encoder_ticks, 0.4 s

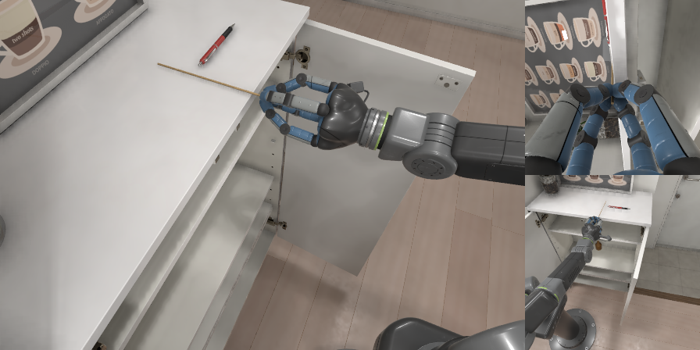R joints -37 -52 -73 140 116 19 62, 443 -230 1128, 100 0 0, 0 78 -63, 0, tips 0 -8 147, 8 0 147, 0 7 147, -7 0 147. Camera 286 186 1521, 22 -56 -80, -92 -39 1
1627,1456,1223,3637,3366,2260,2756,0,0,-8,147,8,0,147,0,7,147,-7,0,147

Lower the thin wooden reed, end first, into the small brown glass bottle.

1637,1443,1231,3642,3354,2249,2763,0,0,1,141,-5,0,139,0,-6,139,6,0,139
